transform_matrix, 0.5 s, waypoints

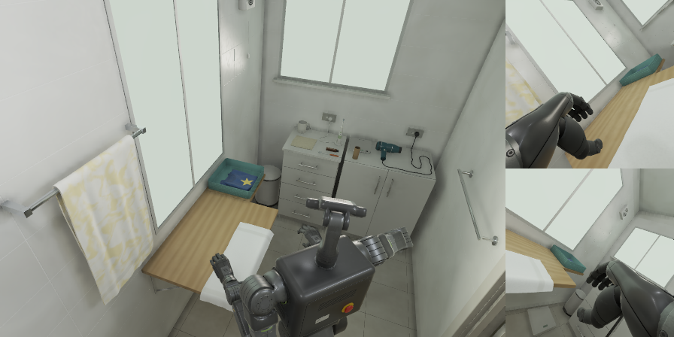R 397 -221 140, 67 2 -74, 74 2 67, 49, tips 15 15 124, 21 79 125, 4 79 125, -13 79 122, -28 82 110. L 395 220 143, 67 2 -74, -74 -2 -67, 49, tips 15 -15 124, 21 -79 125, 4 -79 125, -13 -79 122, -28 -82 110. Base. Camera -488 486 1356, 74 -34 -58, -40 -91 3
right matrix: -0.027 0.743 0.669 0.397 1.000 0.016 0.023 -0.221 0.007 0.669 -0.743 0.140; gripper: 0.049; thumb: 0.015 0.015 0.124; index: 0.021 0.079 0.125; middle: 0.004 0.079 0.125; ring: -0.013 0.079 0.122; little: -0.028 0.082 0.110
left matrix: 0.030 -0.740 0.672 0.395 -1.000 -0.022 0.021 0.220 0.000 -0.672 -0.741 0.143; gripper: 0.049; thumb: 0.015 -0.015 0.124; index: 0.021 -0.079 0.125; middle: 0.004 -0.079 0.125; ring: -0.013 -0.079 0.122; little: -0.028 -0.082 0.110
base: 0.000 0.000 0.000

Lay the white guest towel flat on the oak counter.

right matrix: -0.027 0.743 0.669 0.397 1.000 0.015 0.024 -0.222 0.008 0.669 -0.743 0.140
left matrix: 0.031 -0.741 0.671 0.395 -1.000 -0.021 0.023 0.219 -0.003 -0.671 -0.741 0.143; gripper: 0.050; ring: -0.012 -0.080 0.122; little: -0.028 -0.082 0.109
base: 0.053 -0.121 0.312
